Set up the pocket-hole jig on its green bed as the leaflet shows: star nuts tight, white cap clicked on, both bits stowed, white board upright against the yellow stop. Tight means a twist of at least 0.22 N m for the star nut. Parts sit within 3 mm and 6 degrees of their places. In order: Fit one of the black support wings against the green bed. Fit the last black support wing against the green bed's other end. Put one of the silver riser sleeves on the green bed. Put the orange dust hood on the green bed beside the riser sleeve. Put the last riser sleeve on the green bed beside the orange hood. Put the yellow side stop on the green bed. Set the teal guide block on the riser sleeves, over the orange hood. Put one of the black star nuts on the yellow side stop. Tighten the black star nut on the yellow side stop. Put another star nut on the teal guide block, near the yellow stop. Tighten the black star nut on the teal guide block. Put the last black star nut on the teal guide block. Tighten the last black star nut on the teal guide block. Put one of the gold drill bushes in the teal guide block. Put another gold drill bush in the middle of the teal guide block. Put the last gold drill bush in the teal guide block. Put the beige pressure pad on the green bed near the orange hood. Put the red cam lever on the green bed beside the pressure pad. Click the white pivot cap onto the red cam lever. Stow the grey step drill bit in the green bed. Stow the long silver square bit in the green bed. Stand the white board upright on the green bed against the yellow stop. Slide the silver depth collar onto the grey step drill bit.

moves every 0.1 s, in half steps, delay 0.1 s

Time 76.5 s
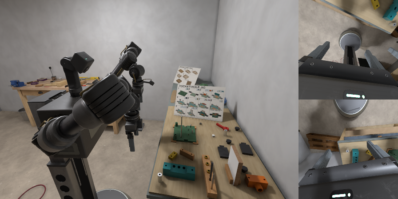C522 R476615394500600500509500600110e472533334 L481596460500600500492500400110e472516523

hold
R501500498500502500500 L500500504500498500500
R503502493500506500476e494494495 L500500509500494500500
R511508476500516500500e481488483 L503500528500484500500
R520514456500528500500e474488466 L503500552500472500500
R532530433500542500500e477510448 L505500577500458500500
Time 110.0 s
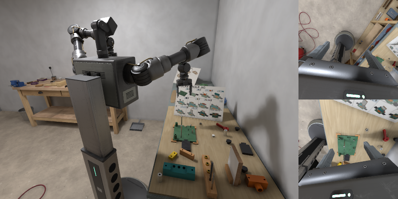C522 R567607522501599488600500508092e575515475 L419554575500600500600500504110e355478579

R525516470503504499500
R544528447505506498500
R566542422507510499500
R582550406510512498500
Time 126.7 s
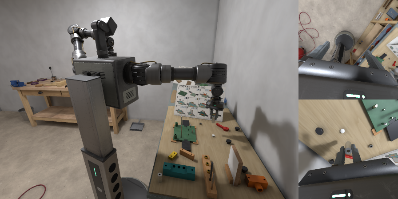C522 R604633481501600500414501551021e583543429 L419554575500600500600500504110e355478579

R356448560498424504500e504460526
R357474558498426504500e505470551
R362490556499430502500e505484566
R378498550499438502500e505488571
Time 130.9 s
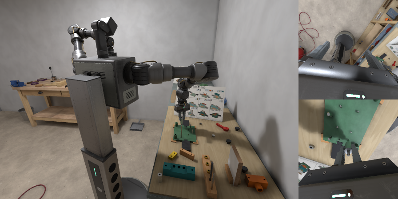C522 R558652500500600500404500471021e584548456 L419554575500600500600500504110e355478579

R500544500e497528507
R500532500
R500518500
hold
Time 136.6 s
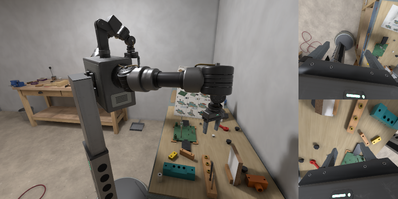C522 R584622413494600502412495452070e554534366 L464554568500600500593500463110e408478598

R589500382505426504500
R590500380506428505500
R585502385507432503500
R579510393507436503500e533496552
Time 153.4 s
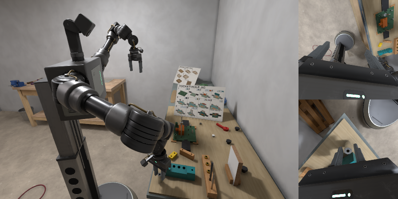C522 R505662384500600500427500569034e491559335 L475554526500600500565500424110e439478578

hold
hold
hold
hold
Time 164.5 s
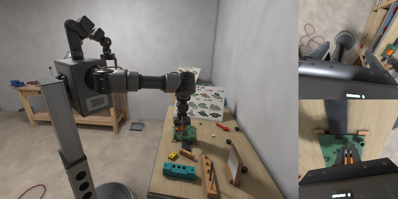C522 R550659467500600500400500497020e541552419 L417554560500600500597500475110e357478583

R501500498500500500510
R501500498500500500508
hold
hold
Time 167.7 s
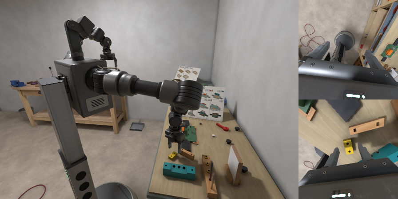C522 R531658426500600500571500429058e535551378 L417554560500600500597500475110e357478582

R500500500
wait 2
R499506502502500501500
R499512502
R499526502
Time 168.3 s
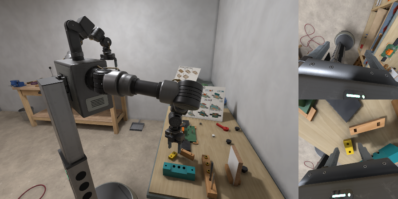C522 R531660427500600500571501429058e534552378 L417554560500600500597500475110e357478582

R500536500500502500482
R499540502
R500536500
R500524500
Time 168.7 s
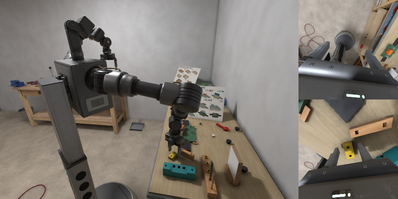C522 R531667427500600500570500429040e535555381 L417554560500600500597500475110e357478582

R500514500
hold
hold
hold
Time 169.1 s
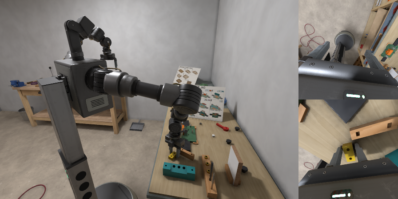C522 R531668427500600500570500429040e535557381 L417554560500600500597500475110e357478582

R500500500500500500460
hold
hold
hold
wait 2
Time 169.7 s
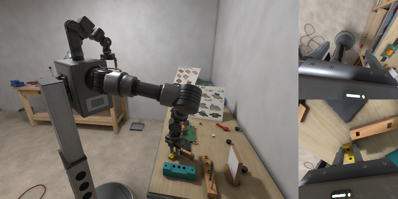C522 R531668427500600500570500429027e535557381 L417554560500600500597500475110e357478582

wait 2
R500490500
R502476501
R505446502
R514422504500502500500
R541410512500510500500
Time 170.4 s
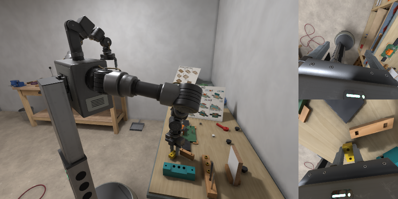C522 R532660427500600501570501428027e534552378 L417554560500600500597500475110e357478582

R570416521499520502500
R603444538499532502500e518470539
R625470554497540501500e526480569
R630492572498544499500e532494598
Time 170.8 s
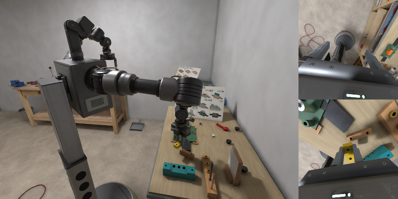C522 R546648432499600501559501419027e537546383 L416554560500600500597500475110e357478582

R622498584498546499500e531504615
R604500595499546497500
R588498606499548497500
R568500617501546498500
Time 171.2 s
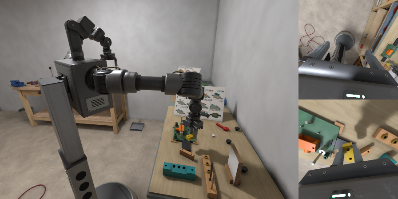C522 R568648448499600500532500405027e542548406 L417554560500600500597500475110e357478582

R554500628501546498500
R537500636501546498500
R521502637499544497500
R506500632498540499500
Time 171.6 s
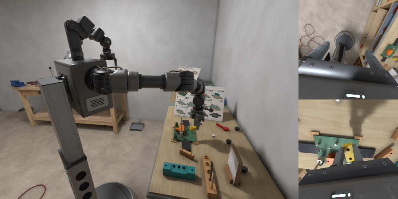C522 R577647472499600501502501400027e539553434 L417554560500600500597500475110e357478582

R496502621498534499500
R492502595498526499500
R492508571501520498500e435538613
R495520544501512498500e450538572
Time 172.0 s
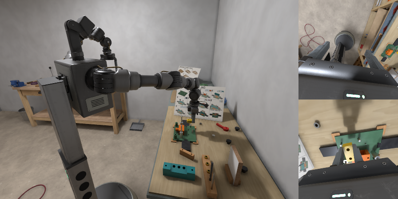C522 R577648493499600500481500402027e527560462 L417554560500600500597500475110e357478582

R497532525501506498500
R498532510
R501522503
R502510501
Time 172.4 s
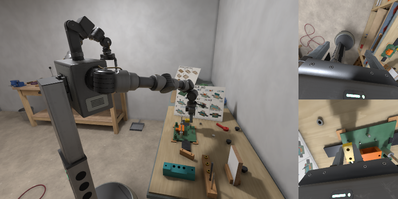C522 R576653498500600500477500403027e523565467 L417554560500600500597500475110e357478582

hold
hold
hold
hold
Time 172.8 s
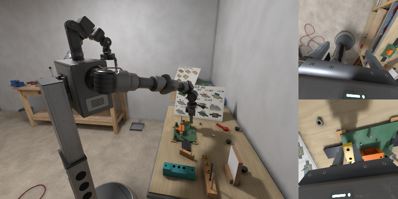C522 R576654498500600500477500403027e523565467 L417554560500600500597500475110e357478582

hold
R499502497
R498508499
R498512499500502500500
R497512501
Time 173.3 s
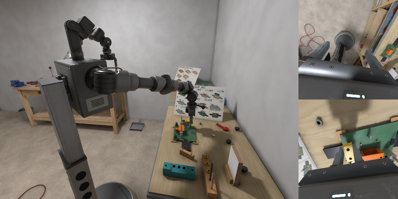C522 R576655498500600500477500403027e522566467 L417554560500600500597500475110e357478582

R500510500
R500510500
R500510500
R500510500
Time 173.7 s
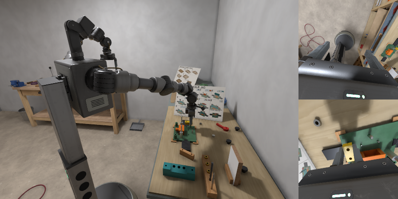C522 R576657498500600500476500403027e522568467 L417554560500600500597500475110e357478582

R500510500
R501510498
R500510500
R500512500
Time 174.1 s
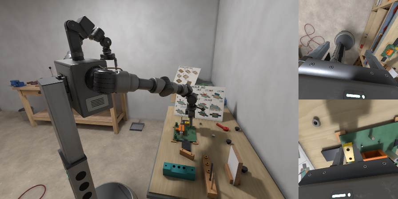C522 R576659498500600500476500403027e521569467 L417554560500600500597500475110e357478582

R500512500
R500510500
R500510500
R500510500
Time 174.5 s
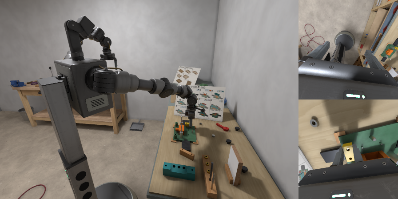C522 R576661498500600500476500403027e521571467 L417554560500600500597500475110e357478582

R500512500
R500512500
R498512499e502500495
R498510499
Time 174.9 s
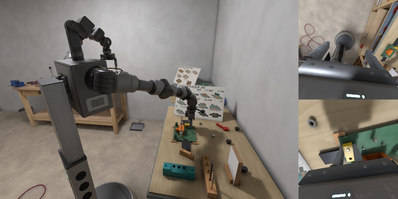C522 R576664498500600500476500403027e520572467 L417554560500600500597500475110e357478582

R498508499
R499508497
hold
hold
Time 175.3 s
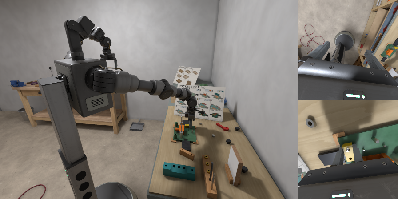C522 R576665498500600501476501403027e520573466 L417554560500600500597500475110e357478583

hold
hold
R498500499500500500515
hold
hold
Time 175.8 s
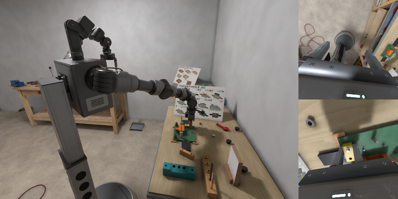C522 R575665497500600501476501403042e520573466 L417554560500600500597500475110e357478583

hold
R502494501
R502484501
R503462497e511472500
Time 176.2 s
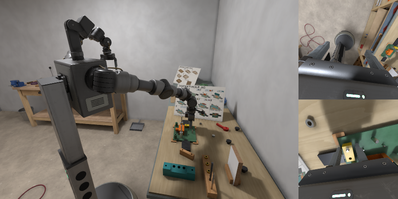C522 R576663498500600501476501403042e521572466 L417554560500600500597500475110e357478583

R500434489e531442485
R496424470497502501500e557418447
R491430448e577414394
R489446423499500502500
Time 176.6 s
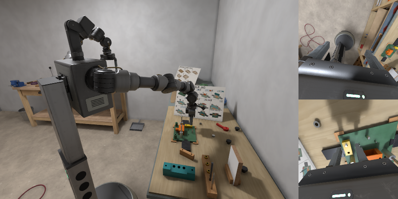C522 R575652493500600500475500403042e530559457 L417554560500600500597500475110e357478582

R485466392
R478484365
R468496347
R459498343500502500533
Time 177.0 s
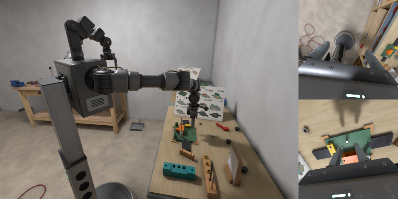C522 R572648470500600500476500403042e541552425 L417554560500600500597500475110e357478583

R451500346
R446500348499502502500
R440500352499502502500e475486348
R436500355e463488354
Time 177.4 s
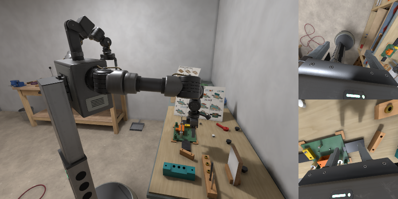C522 R563647442501600500475500403070e539550393 L417554560500600500597500475110e357478583

R428500358499502502500e453486358
R422500361
R417500368499502502500
R414500375
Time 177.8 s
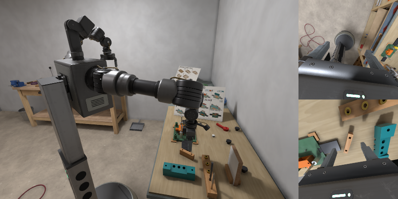C522 R547647412500600500473500404075e529548367 L417554560500600500597500475110e357478583

R417500388500502500500
R425500404
R439502426
R452504445499502502500
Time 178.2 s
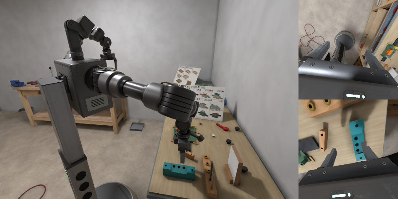C522 R534647395501600500473500404075e516546349 L417554560500600500597500475110e357478583

R471512467
R482520481
R494520493
R499514497
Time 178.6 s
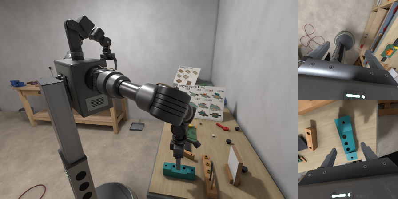C522 R531650392500600499472499404075e513546346 L417554560500600500597500475110e357478583

R500506500
hold
hold
R500504500
R502510501502500501500
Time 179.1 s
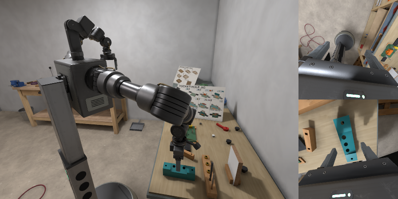C522 R531651392500600500472500404075e513546346 L417554560500600500597500475110e357478583

R503526499
R503540499
R500550500
R499550502501498498482
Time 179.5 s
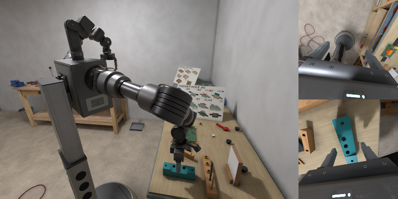C522 R531658392499600500472500404075e515547348 L417554560500600500597500475110e357478583

R500544500
R500532500
R498520499
R498510499
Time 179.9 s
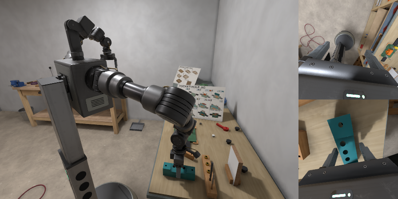C522 R531664392500600500473500404057e518550351 L417554560500600500597500475110e357478583

hold
hold
R499500502500500500460
R499500502500500500460
R500500500500500500460
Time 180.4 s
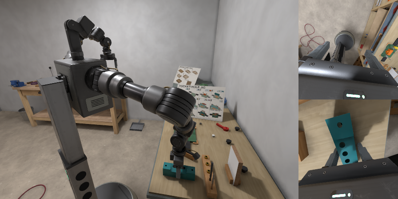C522 R531665392500600501473501404049e518550351 L417554560500600500597500475110e357478583

hold
R500500500500500500460
R500500500500500500490
R500500500500500500490
R500500500500500500490
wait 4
R501490503500502500500
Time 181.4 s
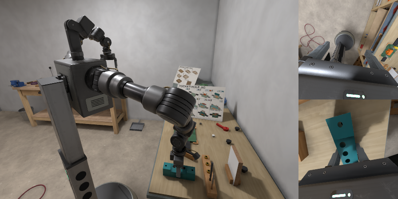C522 R531665392500600500473500404045e518550351 L417554560500600500597500475110e357478583

R501476507500504500500
R506444525500512500500
R512414547500522500500
R522390587500540500500
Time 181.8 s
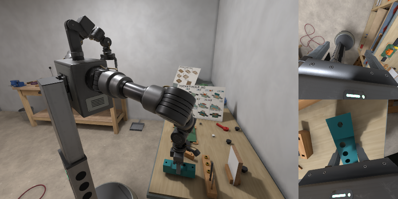C522 R532657396500600501466501406045e517548350 L417554560500600500597500475110e357478583

R528384616499554502500e550484555
R537382640499564502500e571478590
R541382651499570502500e579466611
R541382657500572500500e577440630 Le500502500
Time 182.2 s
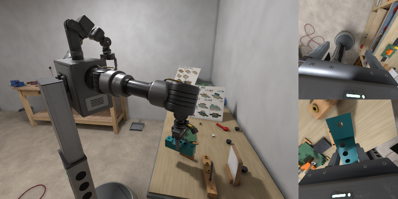C522 R539632423500600501428500430045e528544364 L417554560500600500597500475110e357477583

R539382656500572500500e567406642
R540380654498572499500e551384653
R541384652498574499500e533384655
R538412649500572500500e518412649
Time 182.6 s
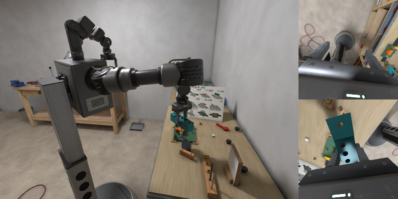C522 R546611452500600500404500471045e538525392 L417554560500600500597500475110e357478582

R536450644500568500500e512450644
R534510632500562500500e512500633
R529560614500554500500e511538621
R523596590503542499500e508562603
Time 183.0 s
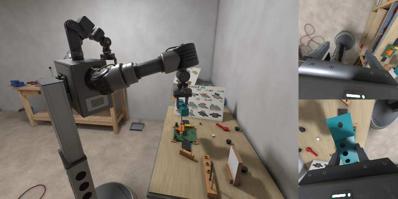C522 R552612474499600499400500507045e540522418 L417554560500600500597500475110e357478583

R517600565503530499500
R509586537501518498500
R504566520501510498500
R502540505501504498500
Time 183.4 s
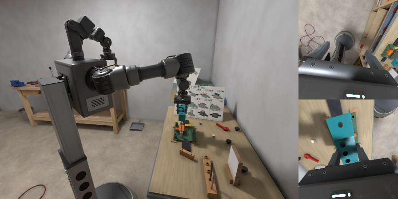C522 R554628483500600500402500522045e540533430 L417554560500600500597500475110e357478583

R500522500
hold
hold
hold
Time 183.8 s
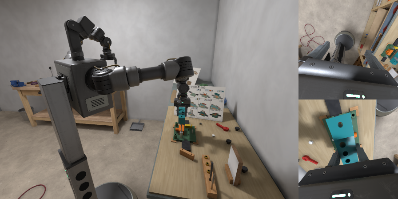C522 R554631484500600500402500522045e540535430 L417554560500600500597500475110e357478583

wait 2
R498500499
R501504498499502502500
R501510498
R501510498
R499510497
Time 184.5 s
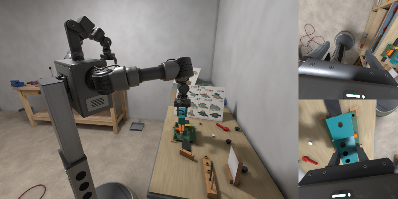C522 R554633483499600500403499523045e541536431 L417554560500600500597500475110e357478583

R498508499
R498508499
R500506500
R500508500
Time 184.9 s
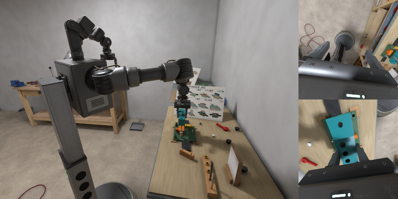C522 R554635483499600500403499523045e541537431 L417554560500600500597500475110e357478583

R500510500
R498510499
R500510500
R500510500
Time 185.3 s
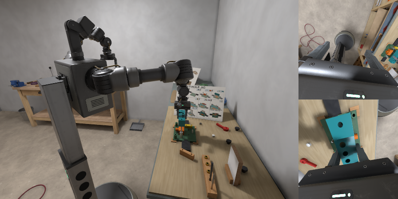C522 R554637483499600500403499523045e541539431 L417554560500600500597500475110e357478583

R500508500
R498504499
hold
hold
